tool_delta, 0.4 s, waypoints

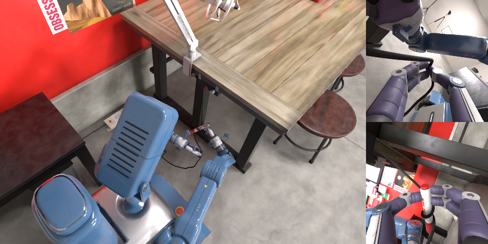R 165 1125 792, -50 -27 82, 16 91 39, 11, tips 0 -16 129, 12 12 131, -12 13 130. L 131 1159 619, 87 18 -46, -15 -79 -59, 0, tips 0 8 146, 12 -5 147, -12 -2 145. Camera 1491, 3 81 58, 100 -3 0

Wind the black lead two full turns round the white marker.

R501502501499500497489t500521486i500483489m500483490 L508511488498495499500t500461469i500532479m500527482
